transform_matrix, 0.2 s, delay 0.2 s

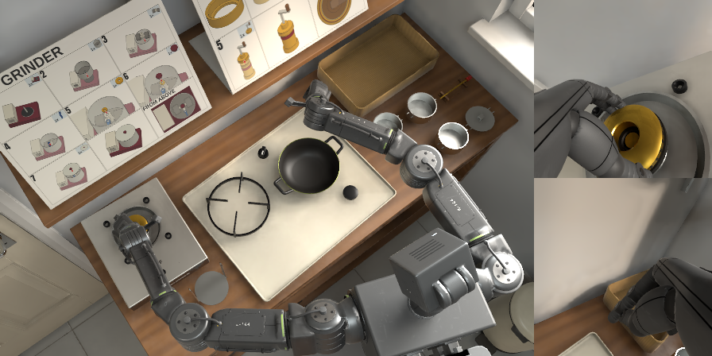R 731 39 272, 36 18 -92, 74 -65 17, 0, tips 8 45 99, 16 34 102, 5 37 56, -8 34 50, -17 34 45. L 531 632 114, 12 -15 -98, -79 -62 0, 71, tips 12 1 104, 20 -82 105, 6 -83 105, -8 -36 47, -18 -35 43. Base. Camera -36 372 1629, 37 -10 -92, -28 -96 -1
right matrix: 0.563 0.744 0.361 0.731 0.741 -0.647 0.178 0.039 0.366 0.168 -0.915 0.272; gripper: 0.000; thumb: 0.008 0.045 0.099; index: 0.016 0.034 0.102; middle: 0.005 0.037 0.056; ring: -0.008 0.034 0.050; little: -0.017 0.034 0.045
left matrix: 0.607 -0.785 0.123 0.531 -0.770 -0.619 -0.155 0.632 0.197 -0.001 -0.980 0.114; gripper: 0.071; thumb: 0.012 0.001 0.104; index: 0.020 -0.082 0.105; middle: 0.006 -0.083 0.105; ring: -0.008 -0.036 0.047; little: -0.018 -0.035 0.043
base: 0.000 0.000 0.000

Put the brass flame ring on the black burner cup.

right matrix: 0.563 0.743 0.361 0.731 0.741 -0.647 0.178 0.039 0.366 0.168 -0.915 0.272; thumb: 0.015 0.049 0.098; index: 0.016 0.035 0.102; middle: 0.005 0.037 0.057; little: -0.018 0.034 0.046
left matrix: 0.607 -0.785 0.122 0.531 -0.770 -0.620 -0.154 0.632 0.197 0.000 -0.980 0.115; gripper: 0.059; thumb: 0.012 0.002 0.104; ring: -0.008 -0.035 0.048
